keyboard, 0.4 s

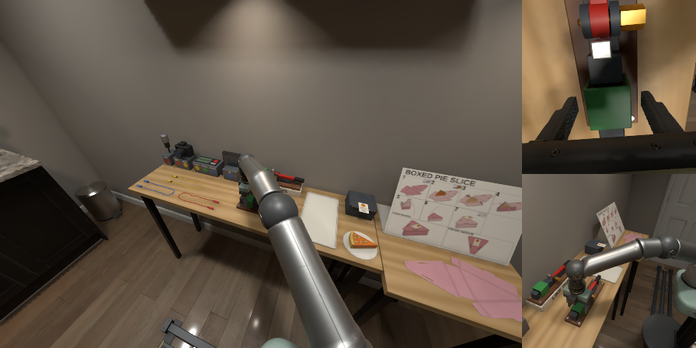R -61 634 634, 0 100 1, -35 1 -94, 76. Camera 688, 0 60 80, 100 0 0

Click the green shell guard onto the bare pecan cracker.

> d1 r27 s1
